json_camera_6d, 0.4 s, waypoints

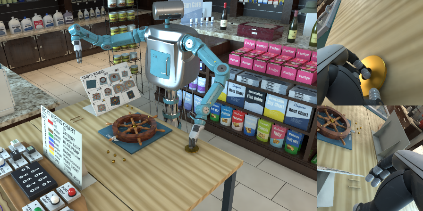R -557 -325 2016, 3 88 47, 18 46 -87, 45, tips 15 17 125, 21 77 125, 4 77 125. L 203 241 1652, 3 88 46, 43 -43 79, 12, tips 17 -28 107, 17 -66 108, 7 -44 64. Base. Camera 991, -3 -88 -47
{"right": {"position": [-0.557, -0.325, 2.016], "rotation": [0.984, -0.110, 0.141, 0.176, 0.461, -0.870], "gripper": 0.045, "thumb": [0.015, 0.017, 0.125], "index": [0.021, 0.077, 0.125], "middle": [0.004, 0.077, 0.125]}, "left": {"position": [0.203, 0.241, 1.652], "rotation": [-0.902, -0.173, 0.395, 0.430, -0.432, 0.793], "gripper": 0.012, "thumb": [0.017, -0.028, 0.107], "index": [0.017, -0.066, 0.108], "middle": [0.007, -0.044, 0.064]}, "base": [0.000, 0.000, 0.000]}

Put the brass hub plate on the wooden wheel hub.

{"right": {"position": [-0.557, -0.325, 2.017], "rotation": [0.984, -0.110, 0.141, 0.176, 0.461, -0.870], "gripper": 0.046, "thumb": [0.015, 0.017, 0.125], "index": [0.021, 0.077, 0.125], "middle": [0.004, 0.077, 0.125]}, "left": {"position": [0.202, 0.236, 1.649], "rotation": [-0.902, -0.173, 0.395, 0.430, -0.431, 0.794], "gripper": 0.000, "thumb": [0.019, -0.040, 0.101], "index": [0.019, -0.054, 0.102], "middle": [0.007, -0.045, 0.063]}, "base": [0.000, 0.000, 0.000]}
